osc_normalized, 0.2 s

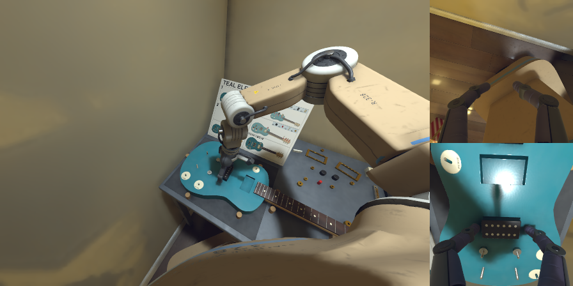R 366 -178 822, 2 2 -100, -64 77 0, 81, tips 0 -47 146, 0 50 147. L 50 331 430, 0 0 -100, 84 -54 0, 40, tips 0 28 146, 0 -28 147. Base. Head -20 49. Camera 95 -26 1345, 62 -23 -75, -34 -94 0

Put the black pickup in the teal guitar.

[-0.004, -0.013, 0.080, 0.001, 0.001, -0.007, -0.26, 0.000, -0.007, 0.000, 0.000, -0.013, 0.000, 0.000, 0.000, 0.000, 0.000, 0.000, 0.000, 0.37, 0.000, 0.000, 0.000, 0.000, 0.000, 0.000, 0.000, 0.000, 0.000, 0.000, 0.000]
